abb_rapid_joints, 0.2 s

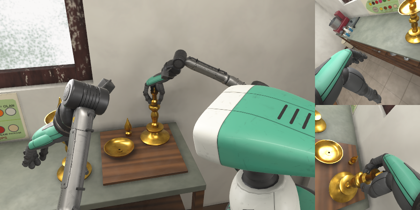R joints 112 88 -74 100 84 -78 16, 526 -465 985, -2 -1 -100, 100 -7 -2, 24, tips 15 29 124, 24 67 125, 6 68 125, -10 40 63, -21 39 56. L joints 118 36 -53 100 72 -114 53, 520 133 1138, 0 0 -100, -100 0 0, 96, tips 15 12 123, 21 -106 124, 4 -106 125, -13 -107 122, -28 -104 102. Torso joints 137. Base. Camera 144 514 1568, 31 -81 -50, -94 -35 -1
T_ROB_R: MoveAbsJ [112.4,88.1,-73.7,100.5,83.9,-78.1,16.2], vmax, fine, tool0;
T_ROB_R: g_MoveTo 23.8;
T_ROB_R: Set_thumb [15.1,28.6,124.1];
T_ROB_R: Set_index [23.7,66.8,124.8];
T_ROB_R: Set_middle [6.5,67.8,125.1];
T_ROB_R: Set_ring [-9.8,39.9,62.7];
T_ROB_R: Set_little [-20.9,39.4,56.4];
T_ROB_L: MoveAbsJ [117.6,36.1,-52.6,99.8,72.3,-114.0,53.1], vmax, fine, tool0;
T_ROB_L: g_MoveTo 96.0;
T_ROB_L: Set_thumb [15.1,12.0,123.1];
T_ROB_L: Set_index [21.1,-105.7,124.2];
T_ROB_L: Set_middle [4.0,-106.2,125.3];
T_ROB_L: Set_ring [-12.5,-106.9,121.5];
T_ROB_L: Set_little [-28.1,-104.4,102.2];
Set_torso [137.4];
Set_base [0.0,0.0,0.0];

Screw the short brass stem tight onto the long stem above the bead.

T_ROB_R: MoveAbsJ [111.6,83.8,-72.7,105.1,67.1,-90.6,50.0], vmax, fine, tool0;
T_ROB_R: g_MoveTo 8.8;
T_ROB_R: Set_thumb [17.1,42.6,120.1];
T_ROB_R: Set_index [22.7,60.8,122.8];
T_ROB_R: Set_middle [5.5,58.9,122.1];
T_ROB_R: Set_ring [-9.8,39.9,60.4];
T_ROB_R: Set_little [-20.4,40.1,55.3];
